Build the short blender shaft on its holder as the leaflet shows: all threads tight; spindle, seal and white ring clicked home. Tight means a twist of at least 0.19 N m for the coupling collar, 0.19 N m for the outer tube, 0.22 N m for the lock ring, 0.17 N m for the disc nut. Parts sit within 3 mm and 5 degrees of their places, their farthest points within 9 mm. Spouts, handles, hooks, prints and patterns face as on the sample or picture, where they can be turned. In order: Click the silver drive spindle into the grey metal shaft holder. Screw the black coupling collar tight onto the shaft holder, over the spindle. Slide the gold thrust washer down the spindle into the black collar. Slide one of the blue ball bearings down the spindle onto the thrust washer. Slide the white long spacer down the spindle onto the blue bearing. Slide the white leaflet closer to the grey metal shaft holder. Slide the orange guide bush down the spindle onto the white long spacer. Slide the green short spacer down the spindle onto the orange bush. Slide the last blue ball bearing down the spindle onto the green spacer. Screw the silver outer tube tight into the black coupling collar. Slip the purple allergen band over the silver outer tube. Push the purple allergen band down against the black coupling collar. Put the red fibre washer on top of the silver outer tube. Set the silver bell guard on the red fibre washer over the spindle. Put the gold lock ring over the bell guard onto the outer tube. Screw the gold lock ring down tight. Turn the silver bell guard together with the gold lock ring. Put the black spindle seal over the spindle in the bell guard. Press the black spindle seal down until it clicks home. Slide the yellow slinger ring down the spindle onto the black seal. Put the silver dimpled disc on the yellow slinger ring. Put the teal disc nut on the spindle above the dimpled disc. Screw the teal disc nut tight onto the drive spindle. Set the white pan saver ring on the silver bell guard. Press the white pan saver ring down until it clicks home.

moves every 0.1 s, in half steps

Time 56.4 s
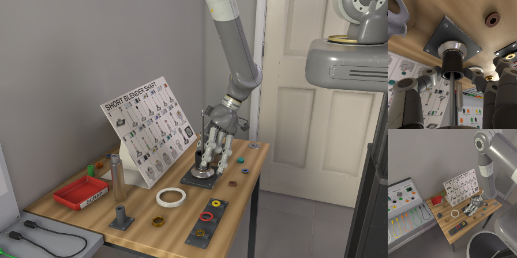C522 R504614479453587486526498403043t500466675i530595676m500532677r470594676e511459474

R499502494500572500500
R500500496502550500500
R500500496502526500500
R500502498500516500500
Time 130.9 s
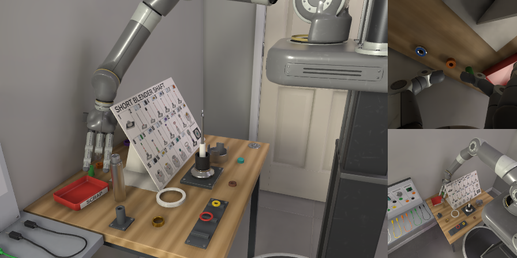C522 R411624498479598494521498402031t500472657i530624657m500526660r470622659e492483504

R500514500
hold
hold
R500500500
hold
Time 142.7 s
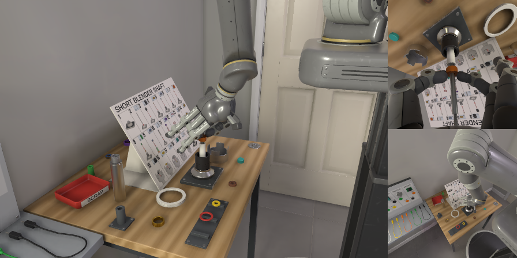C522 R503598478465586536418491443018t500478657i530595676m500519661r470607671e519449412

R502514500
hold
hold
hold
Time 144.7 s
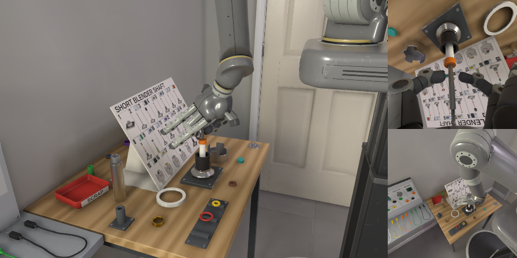C522 R500595481467589531420491440023t500475657i530623659m500521658r470620661e519443421

R446456543485486489500t500499501i500502498m500502502r500505496
R448452527487486489500
R449450514489486489500
R453452508489486491500r500504496
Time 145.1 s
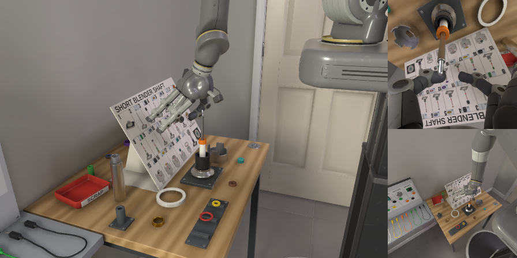C522 R488585487472594520427492432025t500475657i530624657m500523660r470622659e527427447

R458458500491488493500m500501500
R461464495493490493500
R463466489493492493500r500504496
R457462486491490493500r500503497
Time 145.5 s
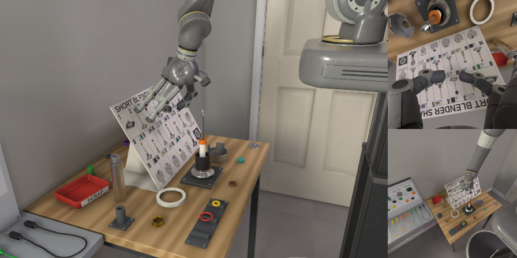C522 R480577486476596513432493427026t500474658i530625657m500523660r470621660e536420465

R443452473489484491500e533494575
R432446458489482487500
R427450440489480485500
R428460434489480485500r500503497
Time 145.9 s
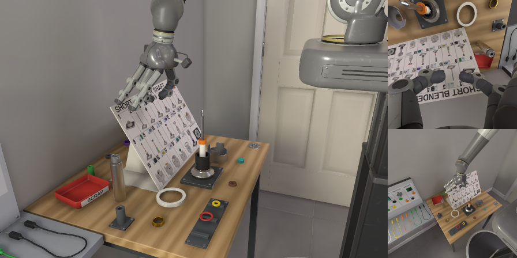C522 R466566477484599504442493419026t500474658i530625657m500523660r470621661e539421477

R434470437489482485500
R447478448491484487500
R467482469493488491500r500503497
R485484487495492494500
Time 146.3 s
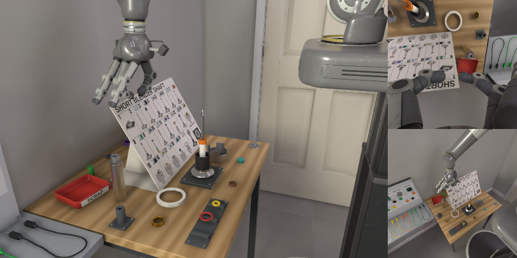C522 R454560466494600496451494413026t500474658i530625657m500523660r470619662e533426479

R496490498498496498500r500503497
Rr500503497
Rr500503497
Rr500503497
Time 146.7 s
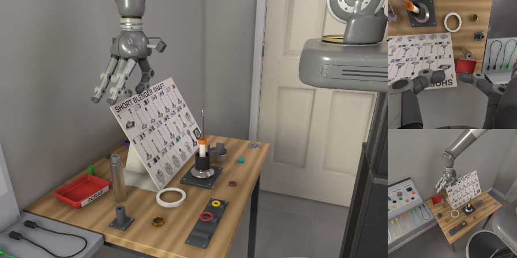C522 R454559465495600495453493412026t500474658i530625657m500523660r470617664e533427479

B503500500
Rr500505496 B513500500
B528500500
B542500500
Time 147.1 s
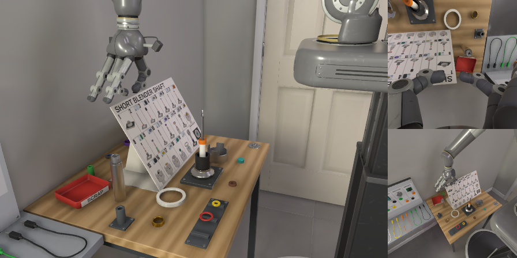C522 R449558467494600495453493412026t500474658i530625657m500523660r470618663e527427481

Rr500505496 B549500500
Rr500505496 B549500500
B542500500
B530500500
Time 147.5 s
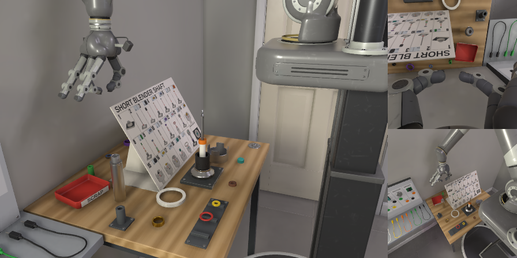C522 R429559475495600495453493412026t500474658i530625657m500523660r470623658e508427489

B513500500
R506498497500500500500
R508496497
hold
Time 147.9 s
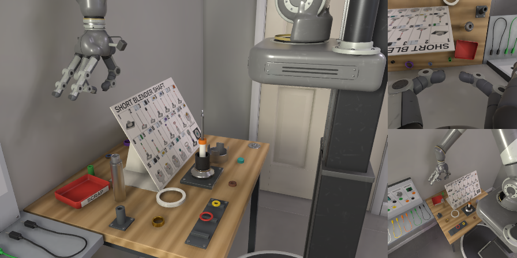C522 R427558476495600495453493412026t500474658i530625657m500523660r470625657e505427490

hold
hold
hold
R492506503
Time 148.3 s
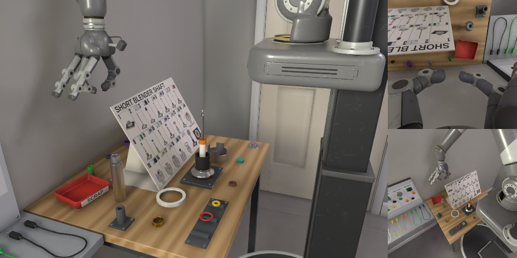C522 R426559476495600495453493412026t500474658i530625657m500523660r470625657e505427490

R479516508
R463526515
R450532520
R446536521
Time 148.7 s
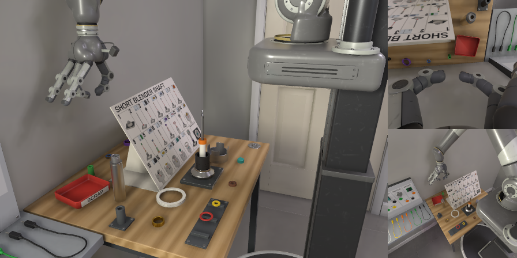C522 R419564479496600495453493412026t500474658i530625657m500523660r470625657e499434492

R446540521
R453550518
R465562513
R481572508
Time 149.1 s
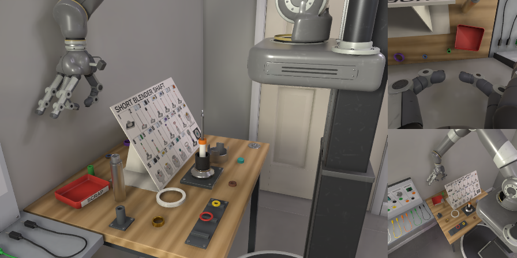C522 R408575483496600495453494412026t500474658i530625657m500523660r470625657e489446493

R494576503
R500578500
R502578500
R500580500
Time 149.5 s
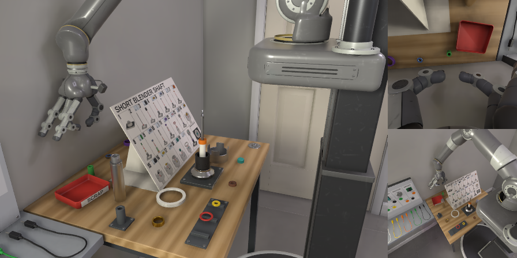C522 R408593483496600495453494412026t500474658i530625657m500523660r470625657e483457494

R500580500
R500580500
R500578500
R502576500
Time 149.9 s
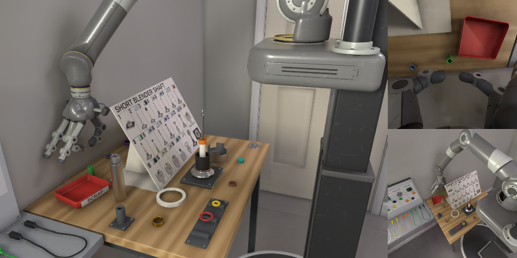C522 R407610483496600495453494412026t500474658i530625657m500523660r470625657e478470494

R500570500
R500552500
R500534500
R502516500
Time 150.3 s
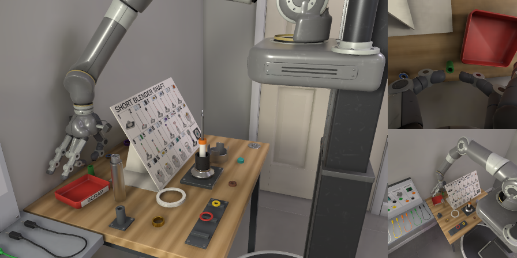C522 R407623483496600495453493412026t500474658i530625657m500523660r470625657e476480493

hold
hold
hold
R498506502
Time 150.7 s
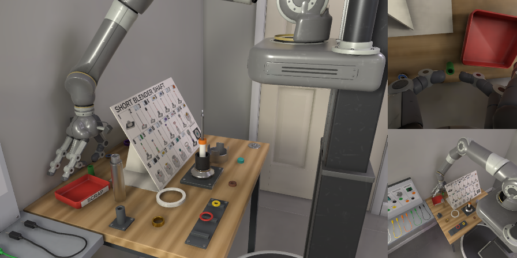C522 R407623483495600495453493412026t500474658i530625657m500523660r470625657e476480493

R496514504
R498522504498498500500
R498526502
R500522502
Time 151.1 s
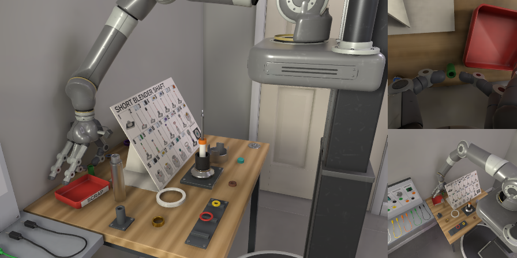C522 R407628484496600494454493412026t500474658i530625657m500523660r470625657e475484494

R500516500
hold
R500502500
Rt500504500m500496500
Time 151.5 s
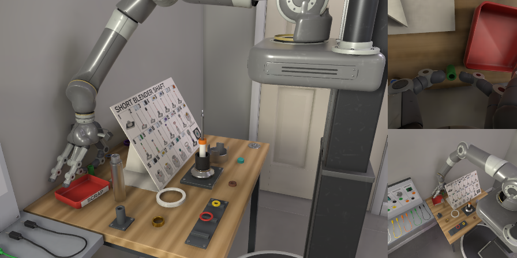C522 R407630484495600494454493412026t500474658i530625657m500523660r470625657e475486494

Rt500505500m500495500
Rm500495500
Rt500504500m500495500
Rt500499500m500498500
Rt500499499i500499501m500497498r500499501
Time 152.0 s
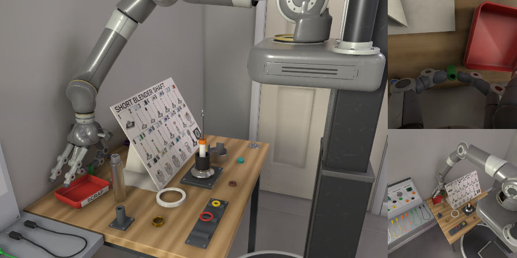C522 R407630484495600494454493412017t500478658i530625657m500519661r470625657e475486494

Rt500501498i500493506m500495497r500494505
Rt500503498m500494497r500493506
Rt500505498i500492506m500494497r500493506
Ri500492506m500494498r500492506
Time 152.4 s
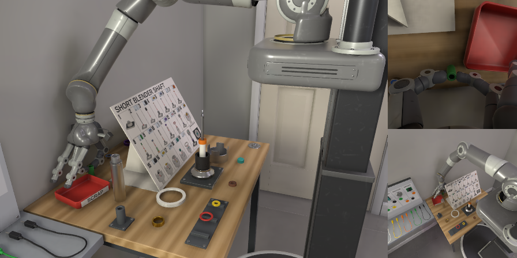C522 R407630484495600494454493412016t500478657i530618663m500517659r470619662e475486494

Ri500492506r500492506
Ri500492505r500492506
Rt500505498i500492505m500493497r500492505
R500498500i500492505r500492505
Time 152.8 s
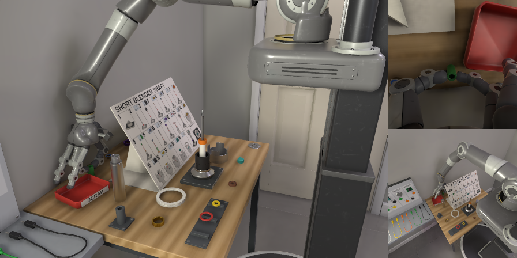C522 R407630484495600494454493412015t500479657i530608669m500517660r470610669e475486494

R500488500i500492505
R502476500i500492505r500494503
R500462500
R500454500i500496502r500495502
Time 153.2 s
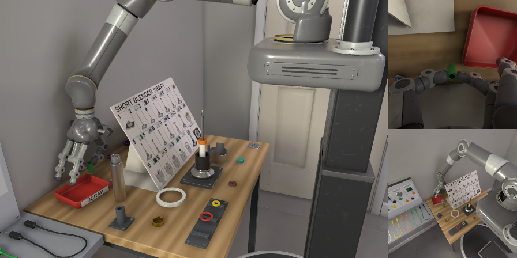C522 R407625484495600494454492412015t500479657i530599675m500517660r470601673e476482494

R500452502i500499500r500495502
R500452502
R500450500i500499500r500496502
R502452500i500497501
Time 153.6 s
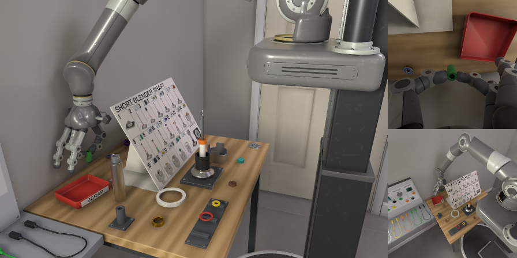C522 R407614484495600494454492412015t500479657i530598675m500517660r470597675e478473495

R500452500
R500452500
R500450500
R500452500
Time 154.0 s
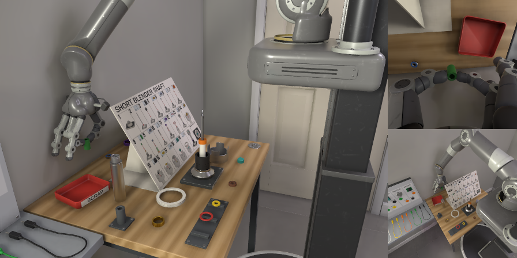C522 R407603484495600494454492412015t500479657i530595676m500517660r470595676e480465495

R500452500
R500452500
R500452500
R500452500
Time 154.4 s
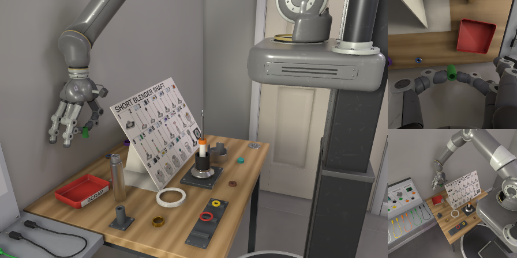C522 R407593484495600494454493412015t500479657i530595676m500517660r470595676e484457495

R500452500
R502452500
R500452500
R500452500
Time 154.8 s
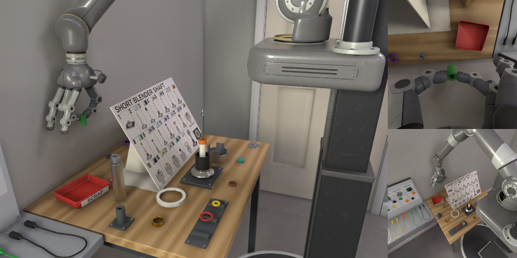C522 R407582484495600494454492412015t500479657i530595676m500517660r470595676e487450494

R500452500
R500450502
R500452502
R500452500
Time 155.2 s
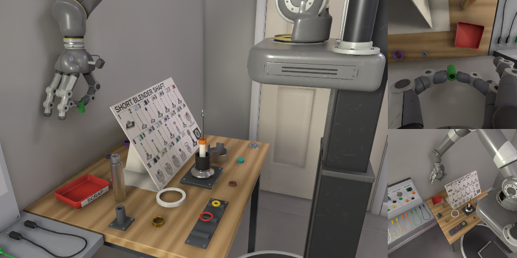C522 R407571484495600494454492412015t500479657i530595676m500517660r470595676e491444494

R500452500
R500452500
R500452500
R504454502
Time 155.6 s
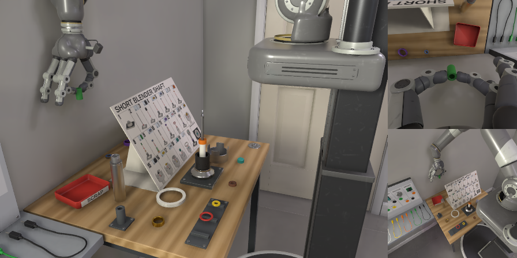C522 R407560484495600494454492412015t500479657i530595676m500517660r470595676e494439493

R529470506
R561488507
R585498509
R601502505
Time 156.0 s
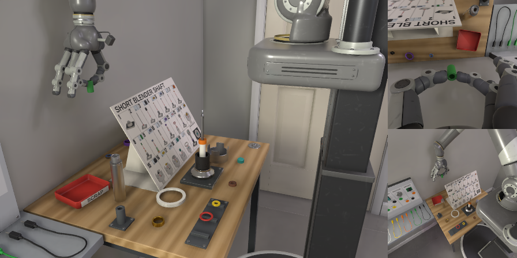C522 R419556485495600494454492412015t500479657i530595676m500517660r470595676e503430493

R607504503
R607504503500498500500
R605510505500498498500
R605516507500498498500
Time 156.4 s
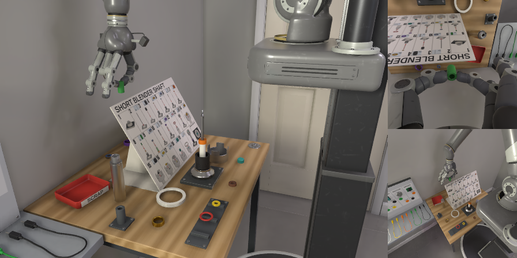C522 R442558486494600494455492411015t500479657i530595676m500517660r470595676e516419493

R603520511
R602524513
R595520512
R587514507
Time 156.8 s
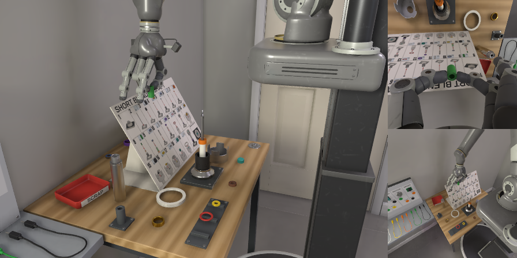C522 R465562489494600494455492411015t500479657i530595676m500517660r470595676e527414493

R564508502
R538502499
R516500499
hold
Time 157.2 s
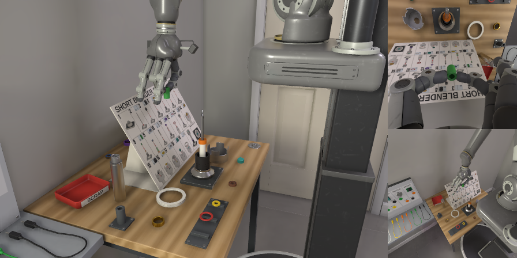C522 R475563489495600494455492411015t500479657i530595676m500517660r470595676e532411492

hold
B496500500
B484500500
B469500500
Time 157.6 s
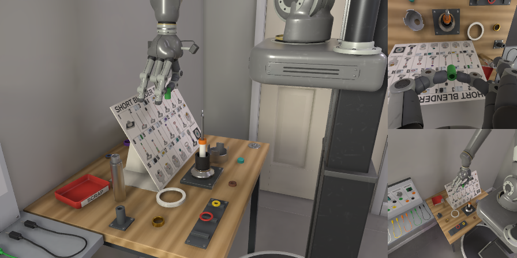C522 R476564489495600494455493411015t500479657i530595676m500517660r470595676e534411491

R508496497 B456500499
B450500499
B451500499
B459500499
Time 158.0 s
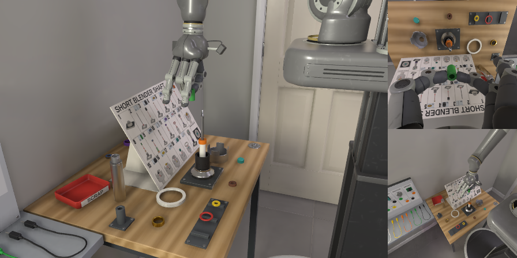C522 R497563481495600494455493411015t500479657i530595676m500517660r470595676e553411484

B473500500
B489500500
hold
hold
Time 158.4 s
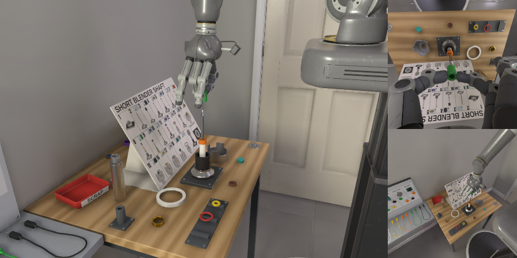C522 R503563479495600494455493411015t500479657i530595676m500517660r470595676e560411481

hold
hold
hold
hold
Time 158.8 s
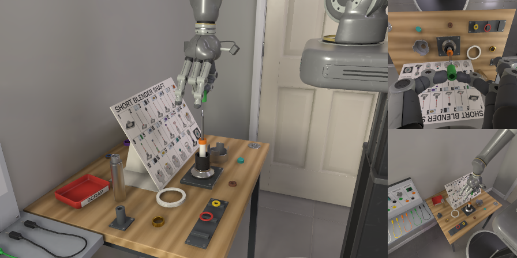C522 R503563479495600494455493411015t500479657i530595676m500517660r470595676e560411481

hold
hold
R500508498
R498518496502500500500
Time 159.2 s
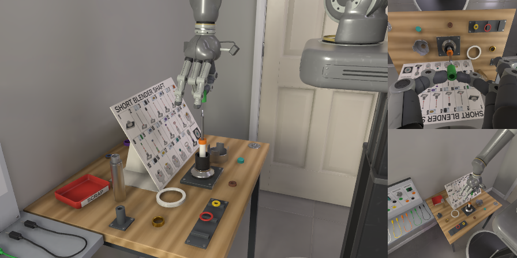C522 R503564479495600494455493411015t500479657i530595676m500517660r470595676e559412482

R498520496
R498518498
R500512500
hold
